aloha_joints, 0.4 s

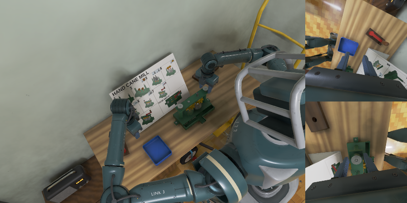R joints 77 35 -74 105 82 -101 150, 437 -124 151, 0 0 -100, -99 -15 0, 45. L joints 109 69 -93 108 -79 102 -41, 409 337 257, 0 0 -100, 99 14 0, 40. Torso joints 383. Base. Camera -23 404 1053, 53 -23 -82, -57 -81 -14
[1.905, 1.203, -1.627, 1.890, -1.374, 1.779, -0.723, 0.36, 1.352, 0.610, -1.297, 1.839, 1.435, -1.760, 2.616, 0.41, 0.383, 0.000, 0.000, 0.000]

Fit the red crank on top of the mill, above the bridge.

[1.863, 1.152, -1.642, 1.700, -1.422, 1.754, -0.405, 0.36, 1.378, 0.623, -1.273, 1.848, 1.469, -1.791, 2.609, 0.41, 0.383, 0.000, 0.000, 0.000]
